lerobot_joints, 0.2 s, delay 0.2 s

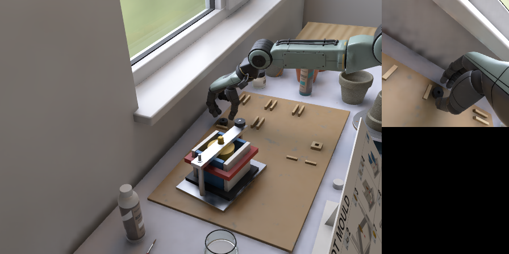R joints 1 20 65 -8 -48 13, 716 -13 802, 1 -1 -100, 98 -18 1, 35, tips 20 29 149, 31 84 150, 8 82 150, -14 49 80. Torso joints 753. Camera 320 1020 1478, 38 -75 -55, -91 -41 -7
{"j1.pos": 0.8, "j2.pos": 19.6, "j3.pos": 65.5, "j4.pos": -8.3, "j5.pos": -48.0, "j6.pos": 12.9, "grip.pos": 31, "thumb_x.pos": 19.6, "thumb_y.pos": 28.6, "thumb_z.pos": 148.6, "index_x.pos": 30.5, "index_y.pos": 83.6, "index_z.pos": 149.7, "middle_x.pos": 7.8, "middle_y.pos": 82.2, "middle_z.pos": 149.9, "ring_x.pos": -13.6, "ring_y.pos": 48.7, "ring_z.pos": 79.8, "t1.pos": 752.8}

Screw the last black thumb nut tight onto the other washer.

{"j1.pos": 0.4, "j2.pos": 20.3, "j3.pos": 61.0, "j4.pos": -9.6, "j5.pos": -44.2, "j6.pos": 15.2, "grip.pos": 20, "thumb_x.pos": 19.6, "thumb_y.pos": 35.1, "thumb_z.pos": 148.6, "index_x.pos": 30.5, "index_y.pos": 76.9, "index_z.pos": 149.7, "middle_x.pos": 7.8, "middle_y.pos": 75.5, "middle_z.pos": 149.9, "ring_x.pos": -13.6, "ring_y.pos": 48.5, "ring_z.pos": 79.1, "t1.pos": 752.8}
